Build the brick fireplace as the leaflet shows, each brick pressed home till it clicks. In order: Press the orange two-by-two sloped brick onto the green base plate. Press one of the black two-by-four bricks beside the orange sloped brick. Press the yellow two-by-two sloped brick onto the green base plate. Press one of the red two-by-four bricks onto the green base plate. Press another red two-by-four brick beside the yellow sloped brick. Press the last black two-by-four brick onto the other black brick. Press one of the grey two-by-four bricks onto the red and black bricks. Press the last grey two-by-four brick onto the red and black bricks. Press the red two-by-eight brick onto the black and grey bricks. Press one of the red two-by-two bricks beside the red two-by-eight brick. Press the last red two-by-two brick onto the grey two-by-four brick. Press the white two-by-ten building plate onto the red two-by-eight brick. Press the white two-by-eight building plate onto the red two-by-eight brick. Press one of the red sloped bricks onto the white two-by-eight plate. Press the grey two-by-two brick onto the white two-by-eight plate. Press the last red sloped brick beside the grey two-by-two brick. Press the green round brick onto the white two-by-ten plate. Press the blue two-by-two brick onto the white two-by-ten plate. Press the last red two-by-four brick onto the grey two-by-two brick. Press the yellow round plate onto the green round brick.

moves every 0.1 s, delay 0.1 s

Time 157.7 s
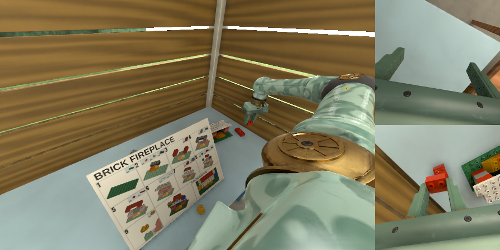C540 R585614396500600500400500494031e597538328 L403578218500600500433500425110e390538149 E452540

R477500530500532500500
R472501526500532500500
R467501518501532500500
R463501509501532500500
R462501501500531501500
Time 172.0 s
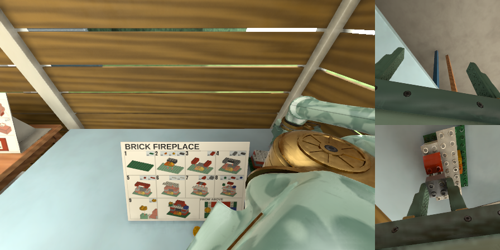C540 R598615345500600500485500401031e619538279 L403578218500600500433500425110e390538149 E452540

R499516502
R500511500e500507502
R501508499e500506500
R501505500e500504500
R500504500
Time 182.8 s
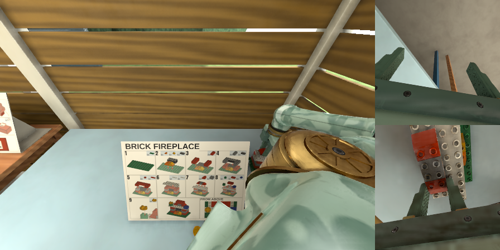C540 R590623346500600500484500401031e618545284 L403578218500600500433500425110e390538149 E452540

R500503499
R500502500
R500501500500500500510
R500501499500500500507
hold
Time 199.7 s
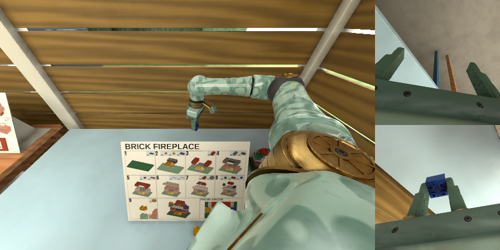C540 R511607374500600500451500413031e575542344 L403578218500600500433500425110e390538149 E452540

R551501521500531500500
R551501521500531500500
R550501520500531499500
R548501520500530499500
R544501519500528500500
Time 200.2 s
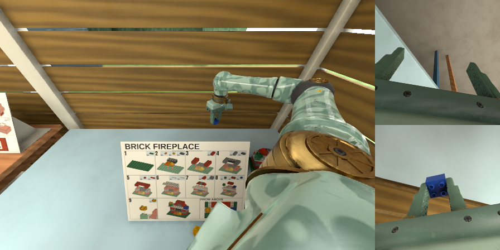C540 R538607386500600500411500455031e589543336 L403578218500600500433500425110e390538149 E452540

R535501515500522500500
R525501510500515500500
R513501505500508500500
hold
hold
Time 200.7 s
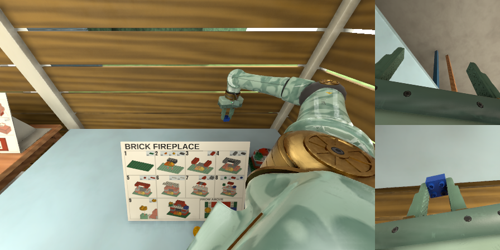C540 R552607392499600499401499484031e593543332 L403578218500600500433500425110e390538149 E452540

hold
hold
hold
R499500500
hold
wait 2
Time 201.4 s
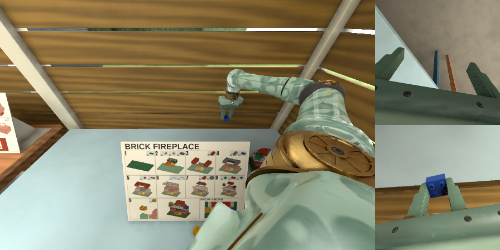C540 R552607392500600500401500484031e593543332 L403578218500600500433500425110e390538149 E452540

B497502496
B488506484
B477513467
R503499497501500500500 B466520452
B459525442
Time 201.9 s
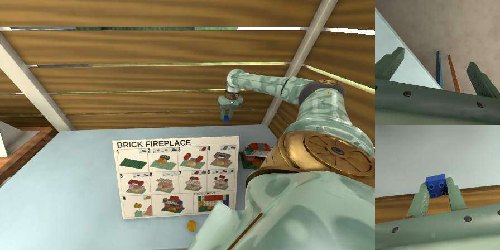C540 R552607391500600499401500484031e590543335 L403578218500600500433500425110e391538148 E452540

B456527438
B457526439
B461524444
R499501500 B468519455
B479512470
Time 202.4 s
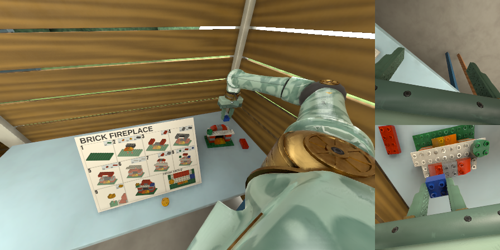C540 R552607392500600500401500484031e589543336 L403578218500600500433500425110e390538149 E452540

B491505487
hold
hold
hold
hold
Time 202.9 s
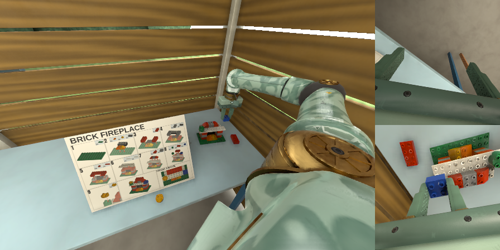C540 R552607391500600500401500484031e593543332 L403578218500600500433500425110e390538148 E452540

hold
hold
R497508501
R495515501500499500500
R497518501
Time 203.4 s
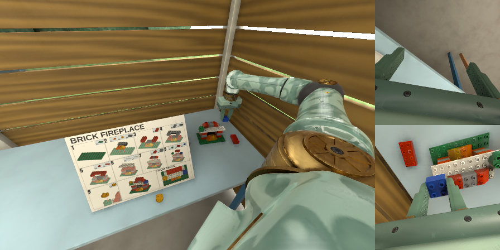C540 R551609392500600500401500483031e592543333 L403578218500600500433500425110e390538149 E452540

R499517500
R500510500
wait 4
R501501500
hold
hold
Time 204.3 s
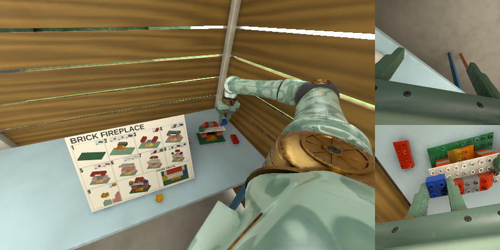C540 R551614392500600500401500483031e591543334 L403578218500600500433500425110e390538149 E452540

hold
R501510498
R501518497
R500517499
R499511501
R499507501
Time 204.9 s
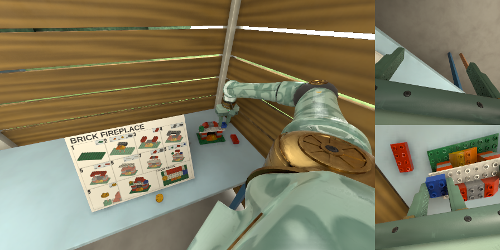C540 R551620392500600500401500483031e590544335 L403578218500600500433500425110e390538149 E452540

R500506500
R500505500
R500504500
hold
hold
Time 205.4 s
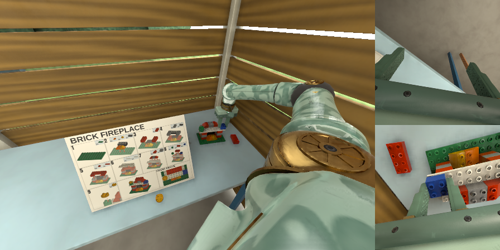C540 R550622392500600500401500483031e589544335 L403578218500600500433500425110e390538149 E452540

R500504499
R500507499
R500509499
R500511499
hold
hold
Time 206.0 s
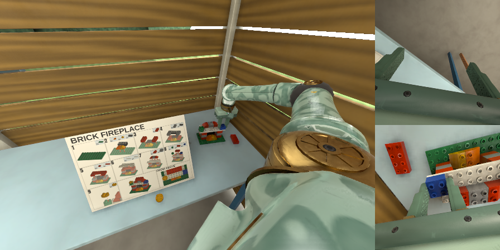C540 R550623392500600501401500483031e589544336 L403578218500600500433500425110e390538149 E452540

hold
R501508499
R500507499
R500505499
R500504499
R500503499
R500502499499500500510
R500502499499500500508
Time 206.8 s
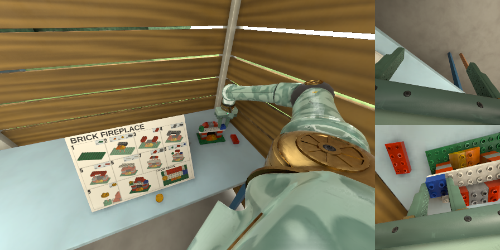C540 R550623392500600500401500483031e589544335 L403578218500600500433500425110e390538149 E452540

hold
hold
hold
hold
R501488500500501500500
R502477501500504500500
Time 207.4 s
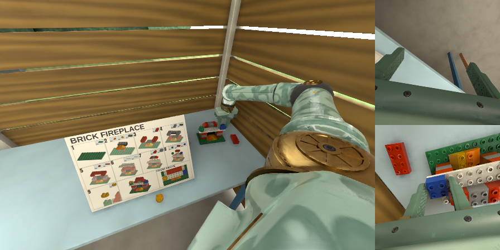C540 R550623392500600500401500483039e589544335 L403578218500600500433500425110e390538149 E452540

R507478504500512500500
R513486508500520500500
R520493514500526500500
R525498516500529500540
R528500512500531500540
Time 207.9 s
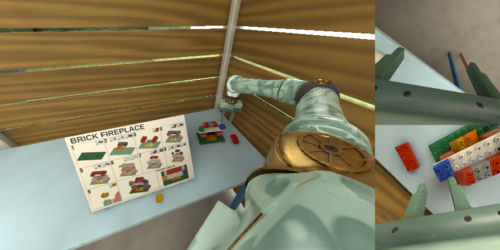C540 R556614396500600500401500511039e591543334 L403578218500600500433500425110e390538149 E452540

R529501505500532500534
R524501492500531500500
R517501479500531500500e522498480
R512505472500531500500e522500479
R507511472500531500500
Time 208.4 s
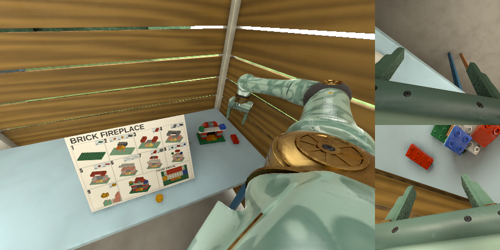C540 R569614394500600500424500565080e596542329 L403578218500600500433500425110e390538148 E452540

R504520478500531500500
R503527484500530501500
R502529490500529501500
R501527494499527500500
R500524497500521500500
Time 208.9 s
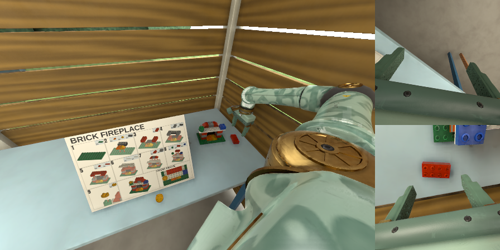C540 R571624384500600500471500596080e601542324 L403578218500600500433500425110e390538149 E452540

R500519499500514500500
R501511500500507500500
hold
hold
hold
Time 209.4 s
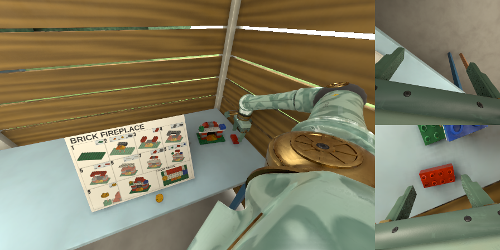C540 R572632383500600500494500600080e599542326 L403578218500600500433500425110e390538149 E452540

R498508500
R496516500
R497518500
R500516500
R500512500
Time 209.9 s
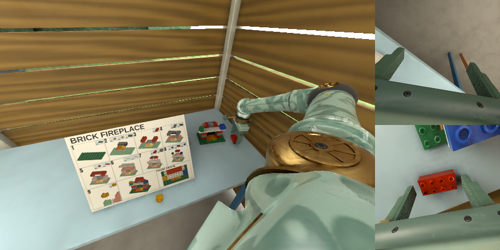C540 R570638383500600500494500600080e597543328 L403578218500600500433500425110e390538148 E452540

R500507500
hold
R501502499
R501501499500500501460
R500501500500500501460
